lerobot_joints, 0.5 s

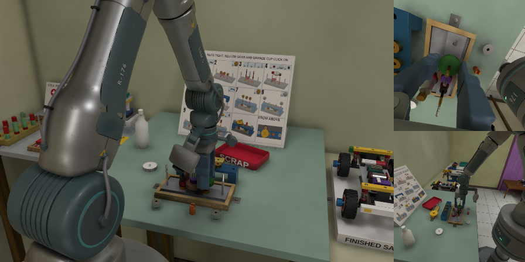R joints 32 27 123 -1 32 -100, 403 -236 59, -2 0 -100, -93 36 2, 42. Torso joints 317. Base. Camera -412 -162 579, 91 -6 -40, -7 -100 0
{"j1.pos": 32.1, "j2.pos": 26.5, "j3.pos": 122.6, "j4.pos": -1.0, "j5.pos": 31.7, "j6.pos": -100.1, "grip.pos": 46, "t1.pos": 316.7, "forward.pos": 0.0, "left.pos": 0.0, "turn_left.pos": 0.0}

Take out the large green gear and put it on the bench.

{"j1.pos": 32.3, "j2.pos": 20.1, "j3.pos": 121.3, "j4.pos": -0.8, "j5.pos": 39.5, "j6.pos": -100.4, "grip.pos": 39, "t1.pos": 316.7, "forward.pos": 0.0, "left.pos": -0.1, "turn_left.pos": 0.0}
